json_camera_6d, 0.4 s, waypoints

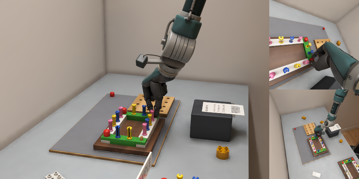R 56 60 999, 5 96 26, -50 -20 84, 3, tips 16 33 124, 16 57 125, 6 45 63, -10 43 56, -22 41 51. Base. Camera 443, 0 -95 -33
{"arm": {"position": [0.056, 0.060, 0.999], "rotation": [-0.863, 0.171, -0.475, -0.502, -0.200, 0.841], "gripper": 0.003, "thumb": [0.016, 0.033, 0.124], "index": [0.016, 0.057, 0.125], "middle": [0.006, 0.045, 0.063], "ring": [-0.010, 0.043, 0.056], "little": [-0.022, 0.041, 0.051]}, "base": [0.000, 0.000, 0.000]}

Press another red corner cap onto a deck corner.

{"arm": {"position": [0.056, 0.059, 0.999], "rotation": [-0.863, 0.171, -0.475, -0.502, -0.201, 0.841], "gripper": 0.007, "thumb": [0.016, 0.030, 0.124], "index": [0.016, 0.060, 0.125], "middle": [0.006, 0.045, 0.063], "ring": [-0.010, 0.043, 0.056], "little": [-0.022, 0.041, 0.052]}, "base": [0.000, 0.000, 0.000]}
